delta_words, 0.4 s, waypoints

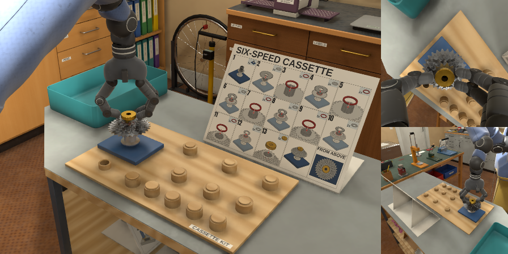R -166 576 1085, 1 100 -1, 100 0 10, 42, tips 0 -33 158, 15 32 160, -15 31 161. Base. Camera 691, 0 49 87, 100 -1 0

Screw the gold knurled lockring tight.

R right 0 ccw 27 tipleft 1 close 11t500506500i500495499m500494499 B500500500
